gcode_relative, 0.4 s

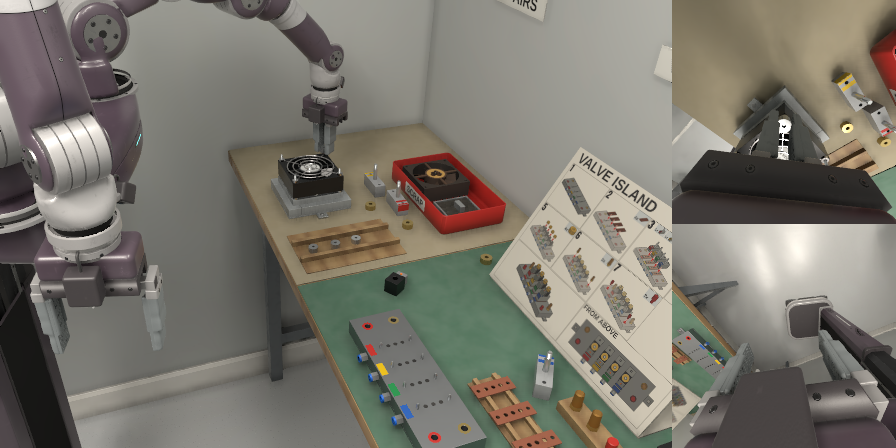R 218 -342 300, 0 0 -100, -100 -6 0, 94. L 446 526 101, 0 0 -100, 85 -53 0, 18. Base. Camera 452 -876 799, 2 84 -55, 100 0 2

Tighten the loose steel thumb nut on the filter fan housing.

T1 G91 G1 X-0.2 Y-0.3 Z0.0
T2 G91 G1 X0.1 Y-0.4 Z0.3 A0.0 B0.0 C50.6 S32.5
